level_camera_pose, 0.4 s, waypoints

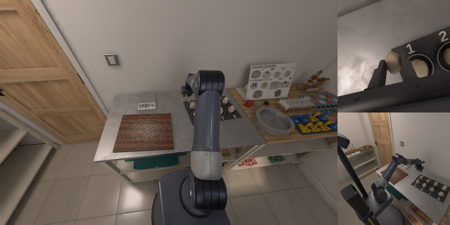R 146 604 728, -3 92 39, 100 0 10, 32. Base. Head -10 48. Camera 707, 0 74 67, 100 0 0
R537651432497592539600500510032 B500500500 E500500

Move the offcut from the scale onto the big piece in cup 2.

R569653429510592538597500475031
